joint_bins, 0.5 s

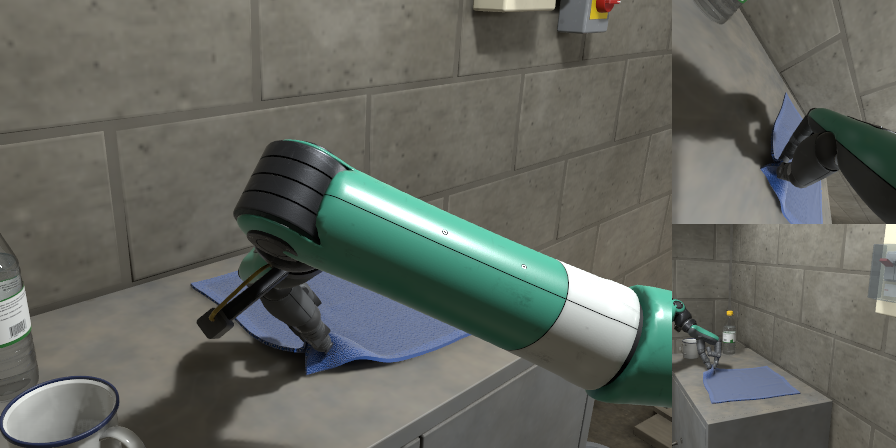R joints -40 25 87 -48 -97 26, 633 251 42, -3 -49 -87, 99 -14 5, 0, tips 20 50 153, 24 71 155, 9 54 82. Camera 158 631 400, 71 -61 -35, -65 -76 1

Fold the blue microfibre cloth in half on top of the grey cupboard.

155 101 201 176 135 115 0 128 128 128 128 128 128 128 130 126
